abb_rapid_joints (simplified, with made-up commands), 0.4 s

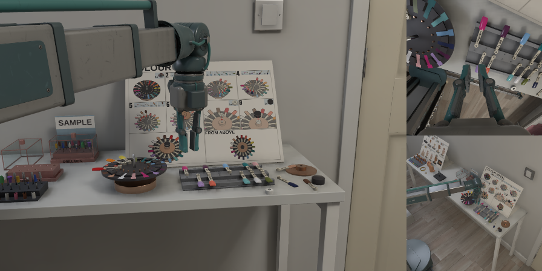R joints 32 94 130 101 2 -93 -55, 638 -364 98, 3 2 -100, 38 -92 -1, 14. Torso joints 585. Base. Camera -156 -327 323, 96 -9 -25, -9 -100 -1
MoveAbsJ [32.4,94.2,129.8,100.5,1.9,-93.5,-54.6], v10, fine, tool0;
g_MoveTo 13.6;
Set_torso [585.0];
Set_base [0.0,0.0,0.0];

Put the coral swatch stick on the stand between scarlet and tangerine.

MoveAbsJ [35.1,90.1,141.4,112.6,0.1,-89.9,-37.6], v200, fine, tool0;
